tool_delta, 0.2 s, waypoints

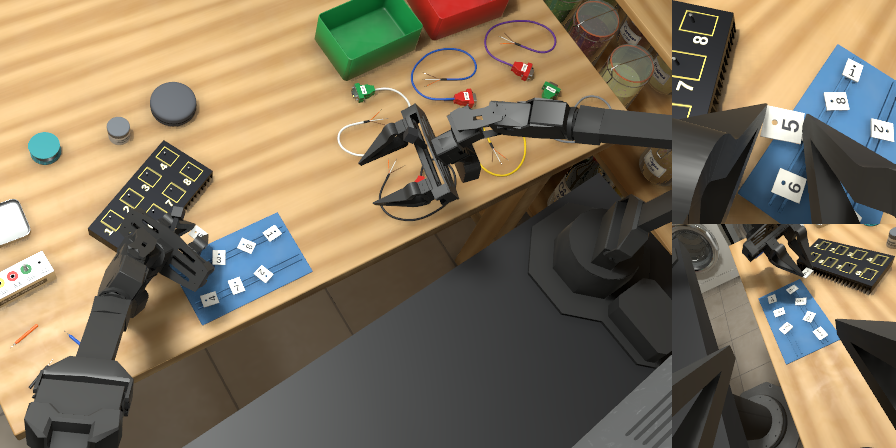R 220 1229 660, -79 56 -26, -30 2 95, 66. L -37 1379 627, 42 70 57, 79 2 -61, 25. Camera 1446, 12 90 43, 99 -13 0

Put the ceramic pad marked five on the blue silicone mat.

R500500500500500500500 L512534518494499504497
